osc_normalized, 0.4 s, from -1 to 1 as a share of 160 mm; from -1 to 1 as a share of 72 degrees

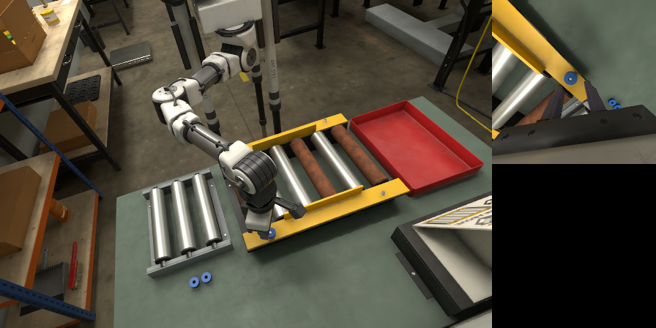R 828 -119 151, 0 0 -100, 87 -50 0, 38. Base. Camera 1137 -170 768, -65 8 -76, 28 95 -15

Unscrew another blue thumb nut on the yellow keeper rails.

[-0.003, 0.038, -0.002, -0.005, 0.000, -0.076, 0.31, 0.000, 0.000, 0.000]
